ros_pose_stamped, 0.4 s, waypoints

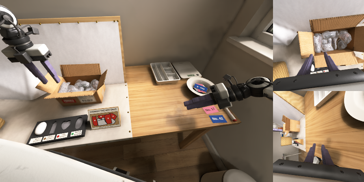R 503 -162 82, -9 76 -64, 8 -64 -77, 25. L 398 524 188, -1 0 -100, 38 -92 0, 49. Base. Head 15 48. Camera 147 20 524, 65 17 -74, 26 -97 0
right_pose: {position: {x: 0.5028, y: -0.1615, z: 0.0822}, orientation: {x: -0.905, y: -0.055, z: 0.025, w: 0.422}}
right_gripper: {position: 0.0253}
left_pose: {position: {x: 0.3982, y: 0.5237, z: 0.1884}, orientation: {x: -0.981, y: -0.195, z: 0.006, w: 0.000}}
left_gripper: {position: 0.0486}
base: {forward: 0.0000, left: 0.0000, turn_left: 0.000}
head: {pan: 0.261, tilt: 0.837}

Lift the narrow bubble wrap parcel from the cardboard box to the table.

right_pose: {position: {x: 0.5022, y: -0.1621, z: 0.0827}, orientation: {x: -0.905, y: -0.055, z: 0.025, w: 0.421}}
left_pose: {position: {x: 0.4213, y: 0.5257, z: 0.1864}, orientation: {x: -0.981, y: -0.194, z: 0.000, w: 0.002}}
